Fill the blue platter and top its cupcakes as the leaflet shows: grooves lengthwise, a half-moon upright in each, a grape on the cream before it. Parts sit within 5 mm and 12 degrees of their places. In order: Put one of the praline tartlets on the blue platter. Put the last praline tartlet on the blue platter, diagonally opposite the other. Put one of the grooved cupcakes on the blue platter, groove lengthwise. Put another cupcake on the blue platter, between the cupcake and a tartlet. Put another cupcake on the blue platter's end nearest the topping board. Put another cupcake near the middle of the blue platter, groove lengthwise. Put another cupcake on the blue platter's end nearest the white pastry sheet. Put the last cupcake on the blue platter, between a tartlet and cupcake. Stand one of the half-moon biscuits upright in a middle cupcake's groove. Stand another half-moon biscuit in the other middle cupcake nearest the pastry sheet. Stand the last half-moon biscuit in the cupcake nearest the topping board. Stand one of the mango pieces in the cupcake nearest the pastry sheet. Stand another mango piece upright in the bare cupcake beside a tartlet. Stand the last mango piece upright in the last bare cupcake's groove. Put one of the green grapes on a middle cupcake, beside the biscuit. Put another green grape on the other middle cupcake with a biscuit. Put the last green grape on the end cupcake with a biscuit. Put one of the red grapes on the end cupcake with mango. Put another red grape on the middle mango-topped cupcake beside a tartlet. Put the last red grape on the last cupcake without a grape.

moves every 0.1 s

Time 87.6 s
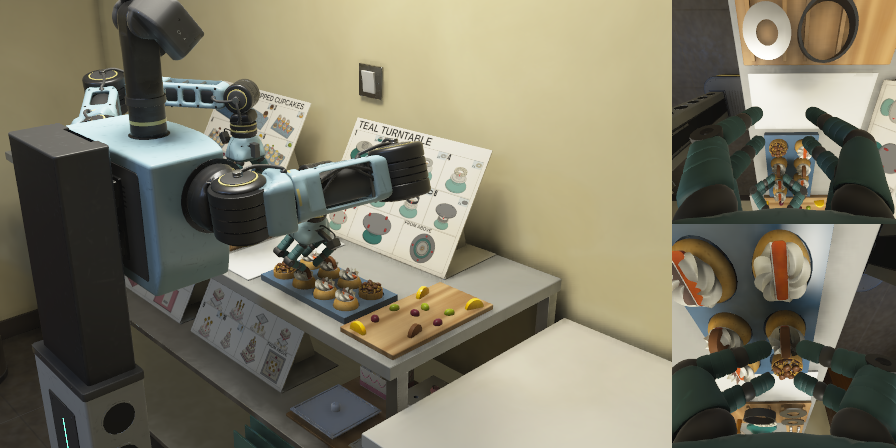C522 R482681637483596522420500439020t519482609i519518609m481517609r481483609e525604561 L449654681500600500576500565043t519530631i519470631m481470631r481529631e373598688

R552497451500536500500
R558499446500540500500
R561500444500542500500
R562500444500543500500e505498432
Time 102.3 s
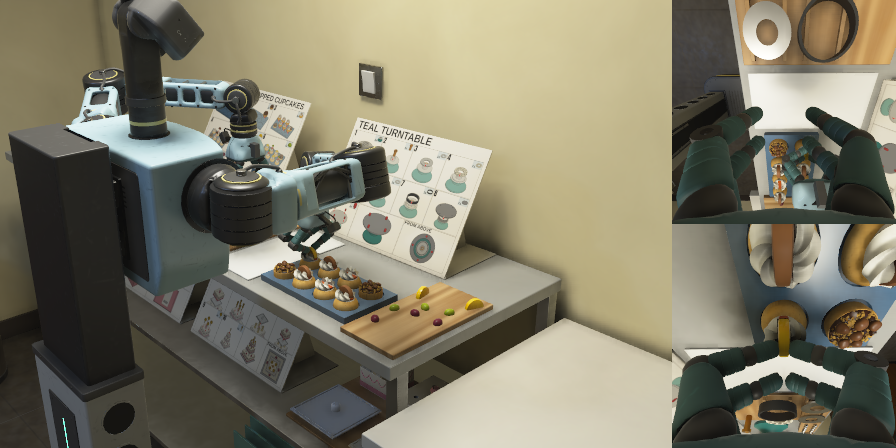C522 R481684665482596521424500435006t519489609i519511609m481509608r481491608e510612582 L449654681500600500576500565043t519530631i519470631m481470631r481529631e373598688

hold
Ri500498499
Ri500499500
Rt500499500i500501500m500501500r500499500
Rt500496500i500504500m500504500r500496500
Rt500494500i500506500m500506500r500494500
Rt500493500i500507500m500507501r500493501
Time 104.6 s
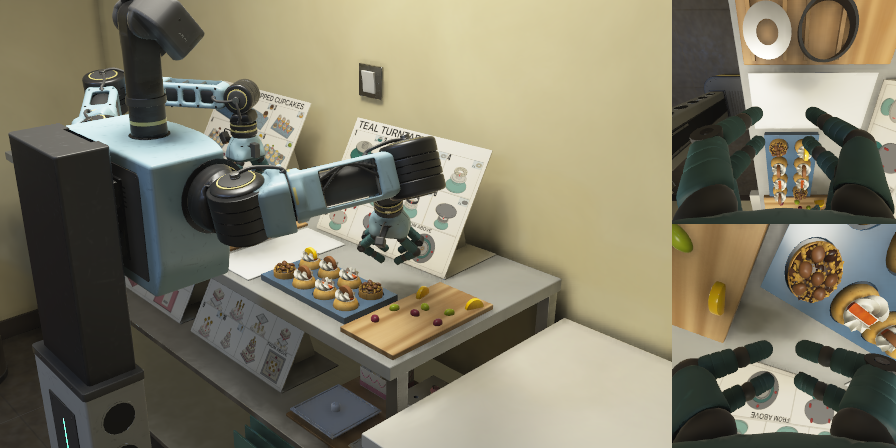C522 R531679636509596526406500534019t519483609i519518609m481518609r481483609e529599550 L449654681500600500576500565043t519530631i519470631m481470631r481529631e373598688

R555508467500534500500
R538515477500524500500
R522519486499514499500
R509516493
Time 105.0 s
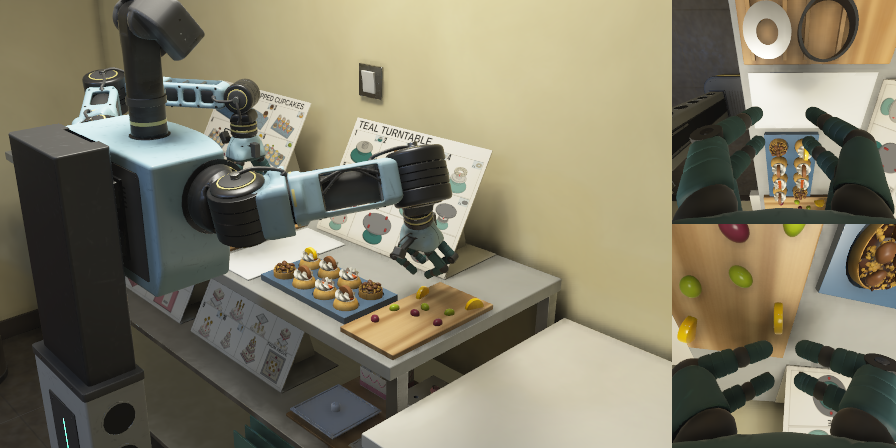C522 R546683627516596522421499562019t519483609i519518609m481517609r481483609e530601544 L449654680500600500576500565043t519530631i519470631m481470631r481529631e373598688

hold
hold
hold
hold
hold
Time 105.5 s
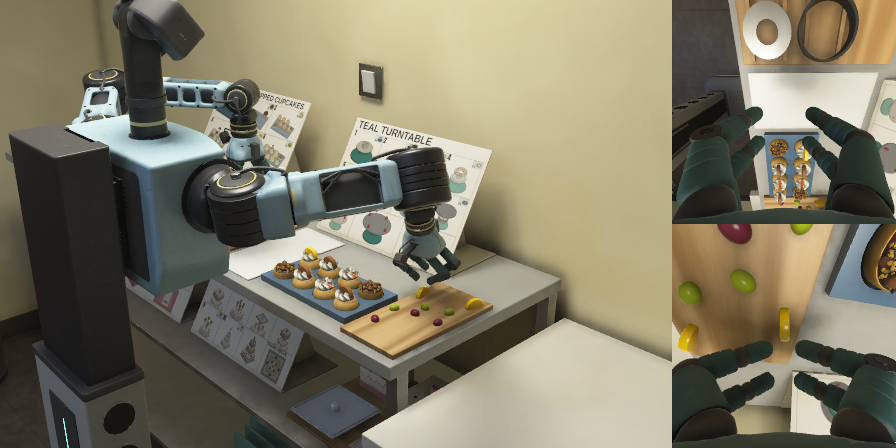C522 R547685627518596521422500563019t519483609i519518609m481518609r481483609e530602545 L449654681500600500576500564043t519530631i519470631m481470631r481529631e373598688

hold
R499499500
hold
R499499500
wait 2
R499507499500501500500
R500513499
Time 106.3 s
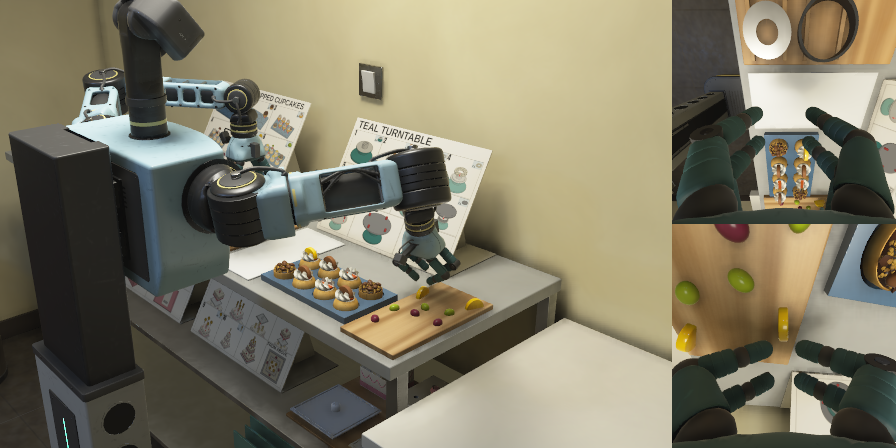C522 R547686627518596521423500563019t519483609i519518609m481518609r481483609e530602545 L449654681500600500576500565043t519530631i519470631m481470631r481529631e373598688

R500516499
R500514499
hold
hold
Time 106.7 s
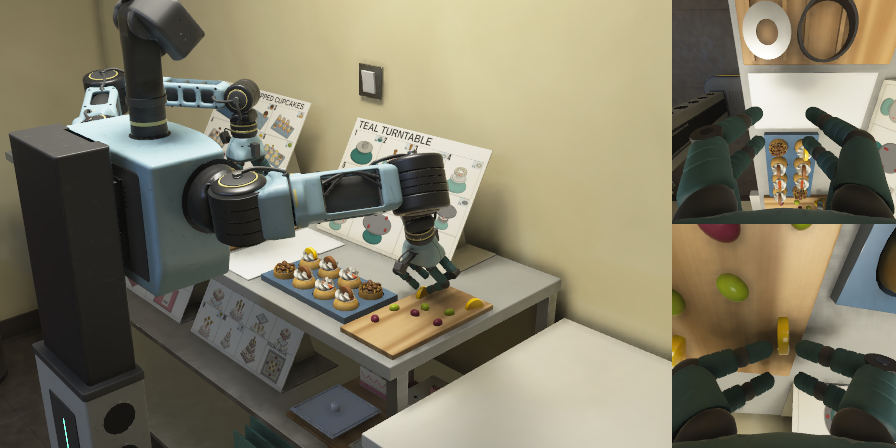C522 R547691627518596521423500564019t519483609i519518609m481518609r481483609e530605546 L449654681500600500576500565043t519530631i519470631m481470631r481529631e373598688

R499501499
hold
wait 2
Rt500505500i500495500m500495500r500505500
hold
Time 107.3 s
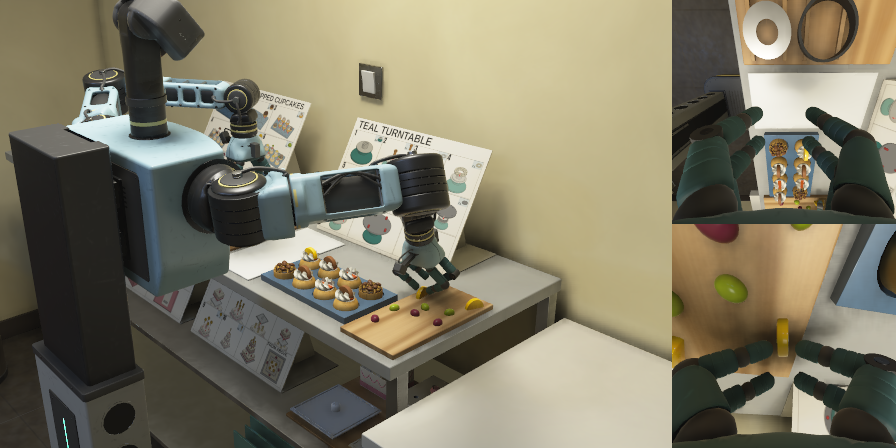C522 R547691627518596521423500564017t519484609i519517609m481517609r481483609e530605546 L449654681500600500576500565043t519530631i519470631m481470631r481529631e373598688

Rt500505500i500495500m500495500r500505500
Rt500502500
Ri500498499m500498499r500502499
Rt500501499i500498499m500498499r500502499
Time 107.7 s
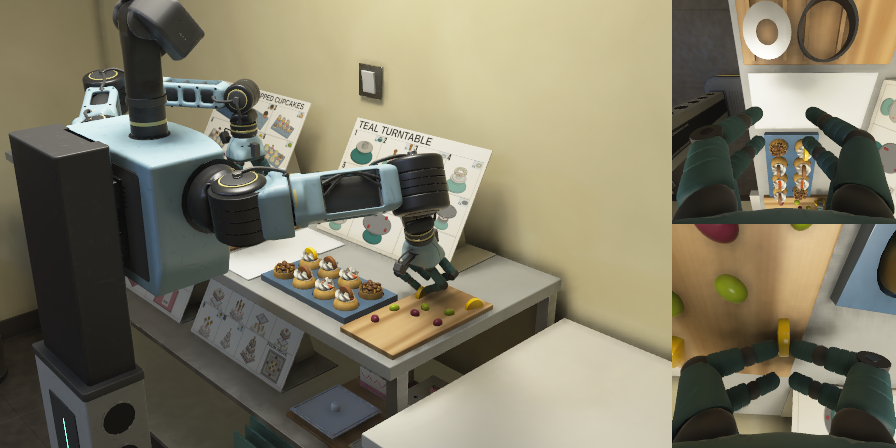C522 R547691627518596521423500564008t519488609i519512609m481512609r481488609e530605546 L449654681500600500576500565043t519530631i519470631m481470631r481529631e373598688

R499495499
R498486499500499500500e500493498
R491477501500492500500t500501500e500488495
R479470505500481500500e500486494
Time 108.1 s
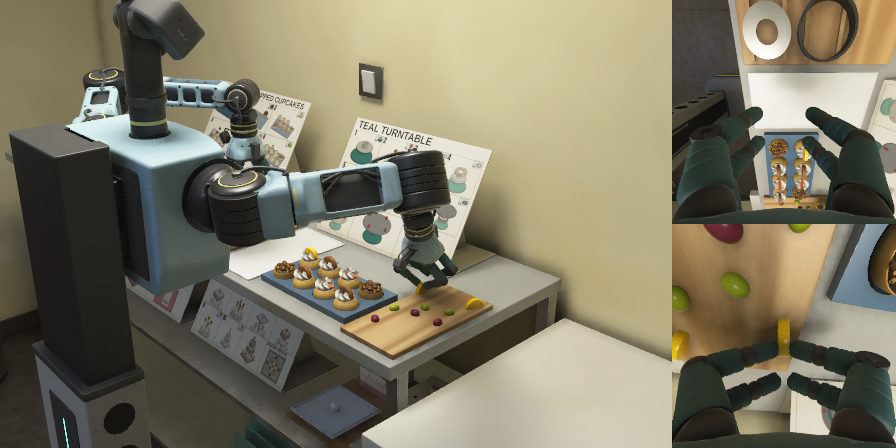C522 R546688627517596521422500562007t519489608i519512609m481511608r481489608e530603545 L449654681500600500576500565043t519530631i519470631m481470631r481529631e373598688

R463472510500467500500e499487498
R448481514500453500500e499495502
R438491517500444500500e498501509
R433497518500439501500e497506516
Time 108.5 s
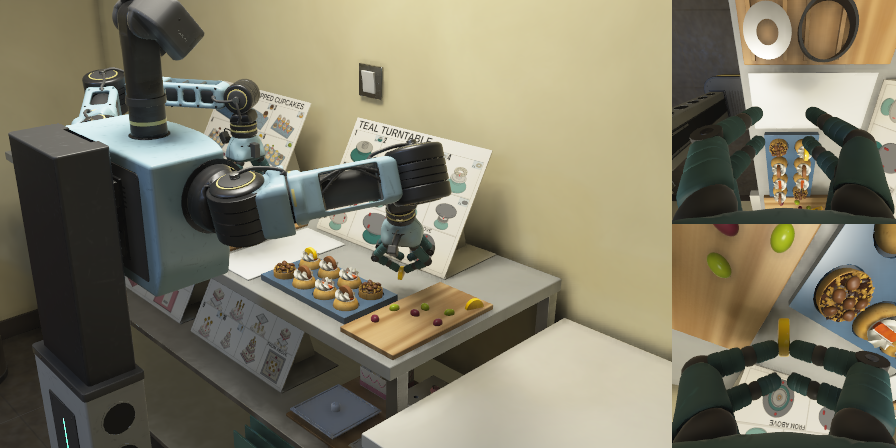C522 R532680632507596527402501521007t519489609i519512609m481511608r481490608e530600545 L449654681500600500576500565043t519530631i519470631m481470631r481529631e373598688

R432500519500438501500
R433500519500439501500
R441500517500446501500
R454500513500458501500
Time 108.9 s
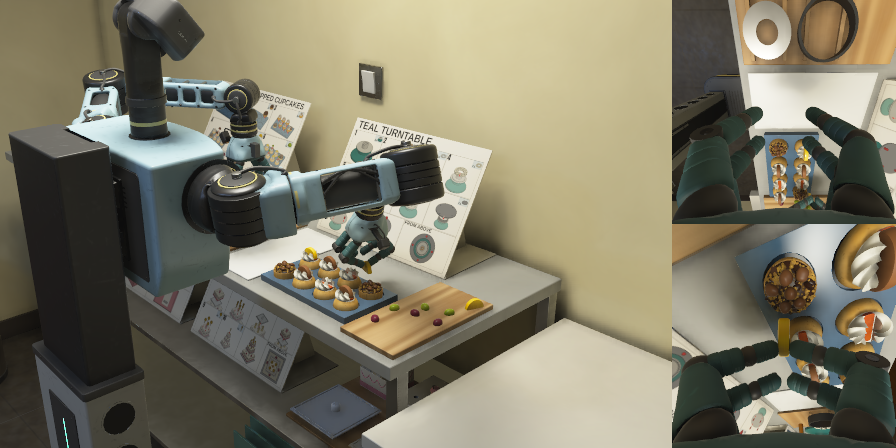C522 R510680638488596524411500454007t519489609i519512609m481511608r481490608e528603553 L449654681500600500576500565043t519530631i519470631m481470631r481529631e373598688

R470500507501473501500
R484499503501486501500
hold
hold
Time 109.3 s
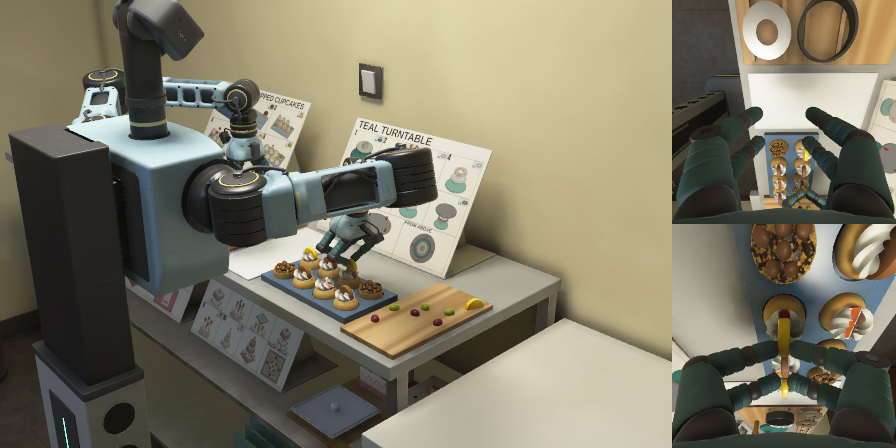C522 R502680640482596521424500435007t519489609i519512609m481511608r481490608e527605557 L449654681500600500576500564043t519530631i519470631m481470631r481529631e373598688

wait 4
R500500498
hold
hold
R500503499e499498502
R500506499
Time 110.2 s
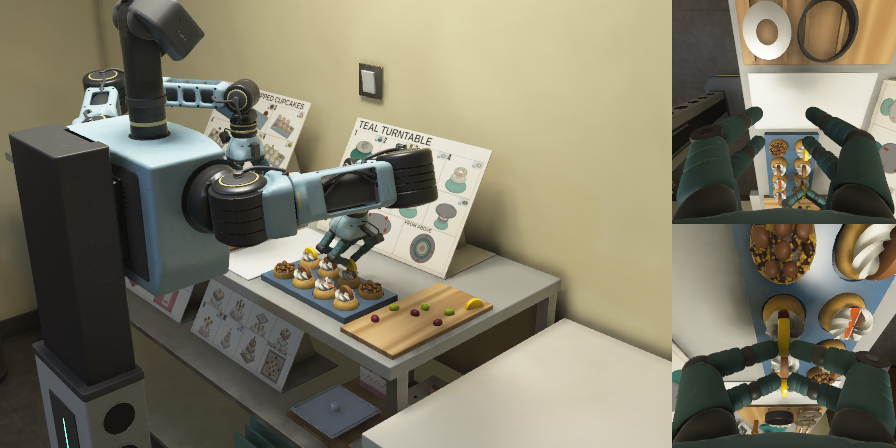C522 R502681640482596521424500435007t519489609i519512609m481511608r481490608e527605557 L449654681500600500576500565043t519530631i519470631m481470631r481529631e373598688

R500509499
R500509498
R500508498
R500505499
